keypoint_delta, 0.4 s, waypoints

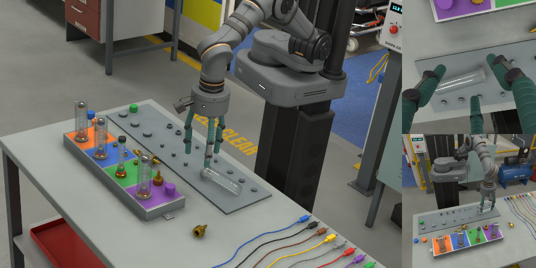R 91 876 1428, 0 100 1, -94 0 34, 76. Base. Camera 990, 5 50 87, 100 -9 0

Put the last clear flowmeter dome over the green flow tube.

R565531482494504518488496499 B500500500
